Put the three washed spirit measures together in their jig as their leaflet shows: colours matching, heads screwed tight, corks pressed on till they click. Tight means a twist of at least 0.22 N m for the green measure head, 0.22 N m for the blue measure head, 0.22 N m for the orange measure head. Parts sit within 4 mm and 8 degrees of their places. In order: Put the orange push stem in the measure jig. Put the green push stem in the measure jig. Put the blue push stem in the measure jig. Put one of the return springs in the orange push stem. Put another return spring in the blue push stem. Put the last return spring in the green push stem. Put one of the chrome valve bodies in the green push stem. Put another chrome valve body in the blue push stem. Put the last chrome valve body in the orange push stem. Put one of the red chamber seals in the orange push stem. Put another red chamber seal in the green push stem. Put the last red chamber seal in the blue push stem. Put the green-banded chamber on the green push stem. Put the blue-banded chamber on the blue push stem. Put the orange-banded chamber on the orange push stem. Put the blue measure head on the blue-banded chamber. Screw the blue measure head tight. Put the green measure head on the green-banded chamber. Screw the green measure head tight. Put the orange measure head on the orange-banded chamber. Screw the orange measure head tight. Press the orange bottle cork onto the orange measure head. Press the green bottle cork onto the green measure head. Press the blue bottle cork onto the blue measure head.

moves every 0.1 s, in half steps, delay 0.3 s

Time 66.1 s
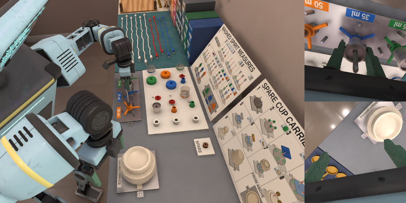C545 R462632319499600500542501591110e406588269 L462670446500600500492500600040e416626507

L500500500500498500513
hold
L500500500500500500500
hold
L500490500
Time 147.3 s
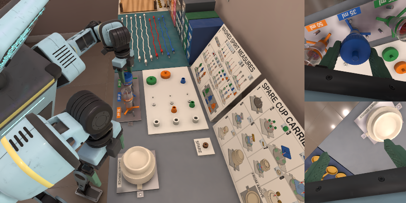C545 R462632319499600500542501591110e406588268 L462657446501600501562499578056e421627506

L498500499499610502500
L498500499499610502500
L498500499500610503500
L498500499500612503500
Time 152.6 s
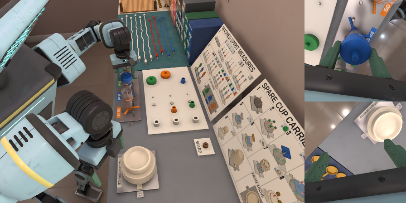C545 R462632319499600500542501591110e406588269 L462658446500600500404500472055e420626506

L501500498499602502500
L501500498499602502500
L500500500499602502500
L500500500498602499500
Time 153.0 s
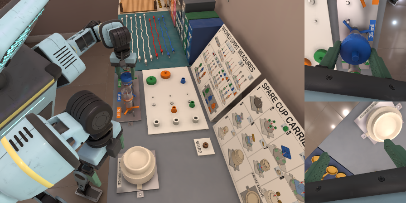C545 R462632319499600500542501591110e406588269 L462658446500600500403500522055e420626506

L498500499498602499500e498500499
L498500499499602502500
L500500500499602502500
L500500500499602502500
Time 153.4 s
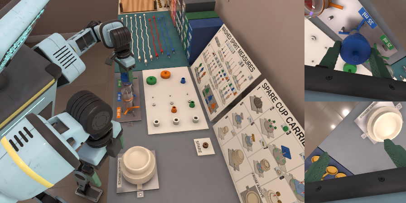C545 R462632319499600500542501591110e406588269 L462658446500600500454500589055e420627506

L498500499499602502500e500500500
L498500499499602502500
L498500499499602502500
L498500499499604502500
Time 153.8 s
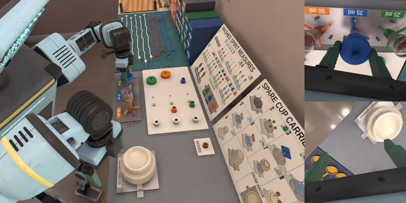C545 R463632319499600500542501591110e406588269 L462658446500600501520499598055e420627506

L498500499499602502500e497496500
L498500499500602503500
L498500499500602503500
L498500499499602504500
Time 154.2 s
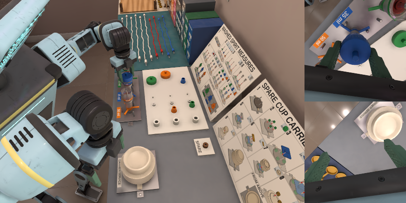C545 R463632319499600500542501591110e406588269 L462658446501600500588499548055e420627506

L497500500499600504500
L497500500500590503500
L497500500500578503500
L497500500500568503500
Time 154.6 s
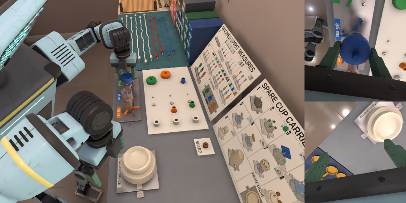C545 R463633319499600500542501591110e406588268 L463658446501600500598499482055e420628506

L497500500500558503500e502494501
L499500502502548501500
L499500502502540501500
L499500502502536501500
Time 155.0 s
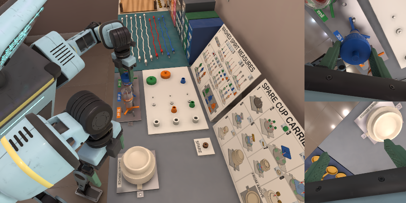C545 R462632319499600500542501591110e406588268 L462658445501600500570499429055e420628505

L499500502502536501500
L499500502500536500500
L499500502500536500500
L500500500502538501500
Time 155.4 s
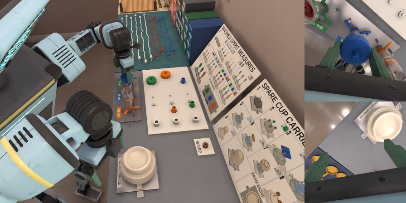C545 R463632319499600500542501591110e406588269 L462658445500600499541499409055e420628506

L502500501502538501500
L502500501502536501500
L499500502500534500500
L499500502501528498500
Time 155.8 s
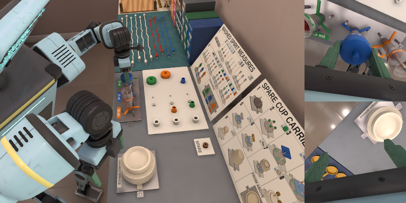C545 R462632319499600500542501591110e406588269 L462658445500600499517499402055e420628506

L500500500500498500500
hold
hold
hold
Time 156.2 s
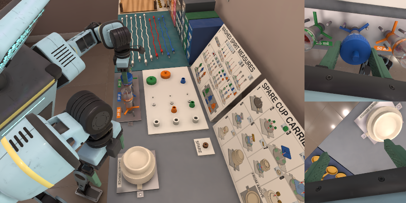C545 R462632319499600500542501591110e406588269 L462658445500600499494499400055e420629506

hold
L500500500500456500500
L500500500500414500500
L500500500501406498500
L500500500501414498500
